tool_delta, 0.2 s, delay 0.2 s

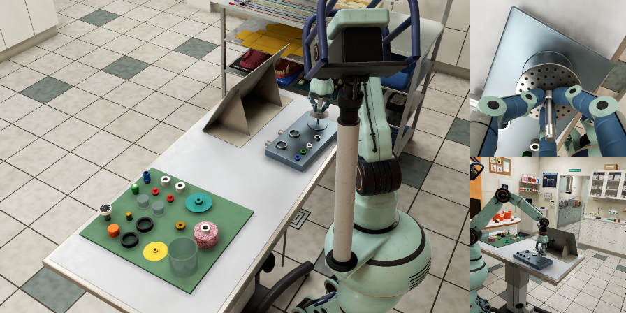R 332 1115 1610, 1 100 -1, 77 -2 -64, 10, tips 0 -12 147, 12 7 147, -12 7 146. Base. Camera 1225, 0 64 76, 100 0 0

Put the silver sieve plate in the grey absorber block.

R500499541500500500490t502511494i486490491m511493494 B500500500
